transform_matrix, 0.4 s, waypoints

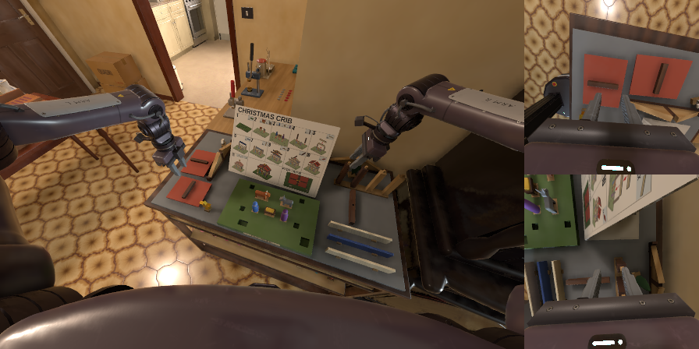R 593 -304 188, 6 24 -97, 97 -23 1, 37. L 544 359 143, 0 0 -100, 99 -17 0, 36. Base. Head 4 52. Camera 132 5 674, 61 5 -79, 7 -100 0
right matrix: 0.222 0.973 0.061 0.593 0.944 -0.230 0.236 -0.304 0.244 0.005 -0.970 0.188; gripper: 0.037
left matrix: 0.169 0.986 -0.001 0.544 0.986 -0.169 -0.004 0.359 -0.004 -0.001 -1.000 0.143; gripper: 0.036
base: 0.000 0.000 0.000
head: 0.074 0.911

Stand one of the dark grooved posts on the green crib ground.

right matrix: 0.247 0.967 0.065 0.611 0.935 -0.255 0.247 -0.323 0.256 0.000 -0.967 0.181
